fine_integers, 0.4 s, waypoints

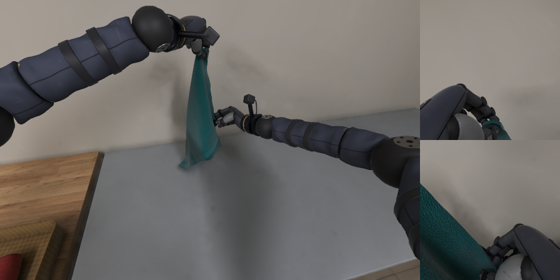R 747 -10 1049, 14 90 -42, 99 -13 4, 9, tips 16 36 124, 21 59 126, 4 62 125, -12 58 122, -28 60 109. L 717 20 1302, 58 -21 -79, -74 27 -62, 0, tips 15 -43 122, 22 -57 125, 4 -56 125, -13 -52 122, -28 -54 109. Base. Head 0 40. Camera 136 0 1464, 77 0 -64, 0 -100 0
74695,-980,104868,-16349,-14611,-10774,877,1556,3650,12380,2096,5861,12554,404,6193,12510,-1241,5838,12155,-2764,6031,10911,71696,1959,130190,-15296,21798,-7524,0,1503,-4324,12248,2206,-5693,12545,440,-5644,12500,-1276,-5183,12172,-2798,-5360,10916,0,0,0,-2,6964

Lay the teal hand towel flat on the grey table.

74686,-978,104875,-16349,-14612,-10775,577,1467,3677,12407,2056,5679,12540,404,6037,12492,-1242,5524,12176,-2776,5745,10911,71677,1938,130193,-15291,21796,-7522,0,1711,-5455,11799,2076,-4787,12231,461,-5329,12334,-1275,-5170,12169,-2786,-5404,10917,-8,0,0,-2,6969
